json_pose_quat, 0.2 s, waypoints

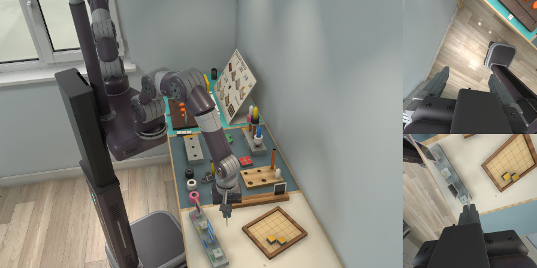R 128 -591 1024, 2 1 -100, 86 -51 1, 4. L 173 528 1133, 0 0 -100, 0 -100 0, 94. Base. Camera -338 -1222 1978, 41 68 -61, 84 -54 -4
{"right": {"position": [0.128, -0.591, 1.024], "rotation": [0.001, -0.870, -0.494, -0.011], "gripper": 0.004}, "left": {"position": [0.173, 0.528, 1.133], "rotation": [0.001, 1.000, 0.000, 0.000], "gripper": 0.094}, "base": [0.000, 0.000, 0.000]}

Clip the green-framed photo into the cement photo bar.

{"right": {"position": [0.088, -0.606, 0.994], "rotation": [0.002, -0.808, -0.589, -0.007], "gripper": 0.005}, "left": {"position": [0.172, 0.528, 1.133]}}
